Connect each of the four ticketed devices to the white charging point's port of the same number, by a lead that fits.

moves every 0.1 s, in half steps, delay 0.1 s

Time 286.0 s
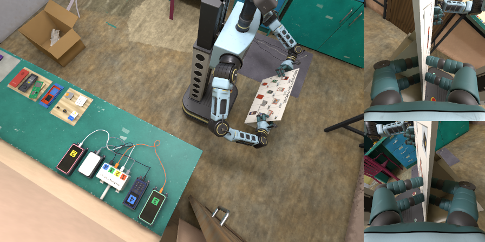C571 R642785358544529585570548448000t519493608i519507608m481507608r481494608e551736326 L679785429455528415417451528000t519508608i519494608m481493608r481507608e650741521

R499440498e500442500 L500440502e500442502
R499442498e500444500 L500442502e500444500
R499442498e500446500 L500442502e500444500
R498444500e502446500 L500444502e500446500
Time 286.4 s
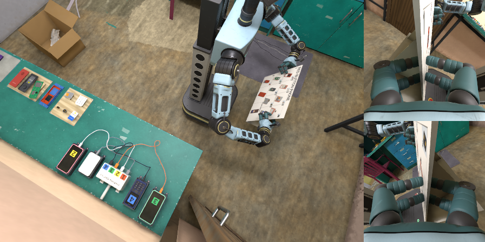C571 R642776358544529585570548448000t519493608i519507608m481507608r481494608e551727326 L679776429455528415417451528000t519508608i519494608m481493608r481507608e650732521

R498444500e502446500 L499446504e500446500
R498446500e502446500 L499446504e500446500
R498446500e502446500 L500446502e500446500
R496442499e500444500 L500442502e500444500
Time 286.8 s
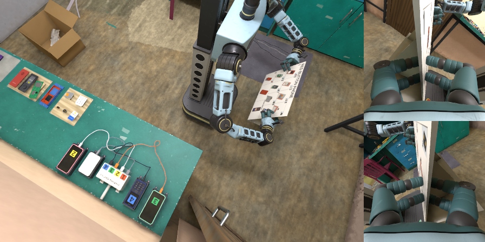C571 R642767358544529585570548448000t519493608i519507608m481507608r481494608e551718326 L679767429455528415417451528000t519508608i519494608m481493608r481507608e650723521

R496442499e500444500 L500442502e500444500
R496440499e500444500 L498442501e500444500
R498444500e502446500 L498444501e500444500
R498444500e502444500 L500444502e500444500
